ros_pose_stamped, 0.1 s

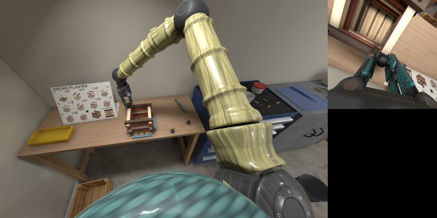R 809 -91 182, 0 0 -100, 10 99 0, 27. Base. Head -27 46. Camera 121 -37 783, 62 -32 -72, -45 -89 0
pose: {position: {x: 0.8091, y: -0.0911, z: 0.1823}, orientation: {x: 0.052, y: 0.999, z: 0.001, w: 0.000}}
gripper: {position: 0.0266}
base: {forward: 0.0000, left: 0.0000, turn_left: 0.000}
head: {pan: -0.472, tilt: 0.803}

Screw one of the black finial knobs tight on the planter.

pose: {position: {x: 0.8084, y: -0.0909, z: 0.1800}, orientation: {x: 0.295, y: 0.955, z: -0.001, w: -0.001}}
gripper: {position: 0.0000}
base: {forward: -0.0002, left: 0.0000, turn_left: 0.000}
